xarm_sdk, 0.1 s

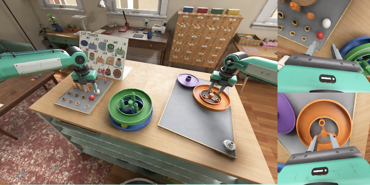R 628 -462 72, 1 1 -100, -44 -90 -2, 42. L 605 276 105, 0 0 -100, 0 -100 0, 52. Base. Camera 137 0 560, 70 0 -71, 0 -100 0
right.set_servo_cartesian([628.2, -461.6, 71.6, -179.1, -0.1, -26.3])
right.set_gripper_position(325)
left.set_servo_cartesian([605.3, 276.2, 104.5, -179.7, -0.2, -0.1])
left.set_gripper_position(405)
base.move(0.0, 0.0, 0.0)

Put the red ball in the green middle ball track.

right.set_servo_cartesian([628.3, -461.6, 71.4, -179.1, -0.1, -26.3])
left.set_servo_cartesian([613.4, 292.9, 81.6, -179.5, -0.4, -0.1])
base.move(0.1, 0.1, 0.0)
